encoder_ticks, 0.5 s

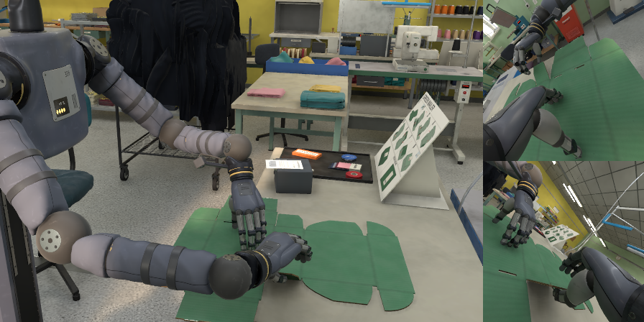R joints 38 18 -11 51 97 -65 -91, 672 -156 55, 35 55 -76, 30 71 64, 37, tips 14 20 124, 21 71 125, 4 73 125, -12 70 122, -27 72 109. L joints 40 20 -49 86 57 -66 -25, 544 21 16, 1 0 -100, -40 92 -1, 96, tips 15 13 123, 21 -105 124, 3 -105 124, -13 -107 122, -28 -104 102. Torso joints 701. Base. Camera 712 -1015 591, -15 93 -34, 99 17 2
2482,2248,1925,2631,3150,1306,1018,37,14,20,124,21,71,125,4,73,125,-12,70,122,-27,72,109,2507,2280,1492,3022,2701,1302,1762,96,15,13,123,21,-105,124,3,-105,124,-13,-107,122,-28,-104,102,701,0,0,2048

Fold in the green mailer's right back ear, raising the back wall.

2529,2266,1779,2762,2955,1334,1192,9,16,41,120,21,60,123,4,67,123,-12,66,122,-27,68,109,2507,2276,1486,3010,2696,1298,1763,96,15,12,123,21,-106,124,4,-107,126,-13,-107,122,-28,-104,102,700,0,0,2048
